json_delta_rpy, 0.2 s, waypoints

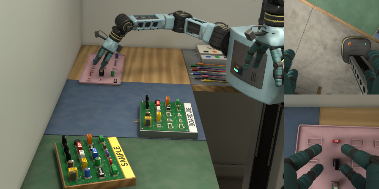R 517 -546 74, 45 -20 -87, -42 -91 -1, 29, tips 19 -23 131, 19 22 131, -19 22 131, -19 -22 131. L 403 401 355, 0 0 -100, 0 -100 0, 112, tips 19 66 131, 19 -66 131, -19 -66 131, -19 66 131. Base. Camera 1200 1217 755, -42 -81 -40, -90 44 5

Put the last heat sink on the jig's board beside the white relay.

{"right": {"position": {"x": -1.2, "y": -12.0, "z": -6.9}, "rotation": {"roll": -0.2, "pitch": 0.1, "yaw": -2.0}, "thumb": {"thumb_x": 0.0, "thumb_y": -0.5, "thumb_z": 0.0}, "index": {"index_x": 0.0, "index_y": 0.6, "index_z": 0.5}, "middle": {"middle_x": 0.0, "middle_y": 0.1, "middle_z": -0.1}, "ring": {"ring_x": 0.0, "ring_y": 0.3, "ring_z": -0.1}}, "left": {"position": {"x": -0.1, "y": 0.1, "z": -0.1}, "rotation": {"roll": -0.1, "pitch": 0.0, "yaw": 0.0}}, "base": {"forward": -0.1, "left": 0.0, "turn_left": 0.0}}
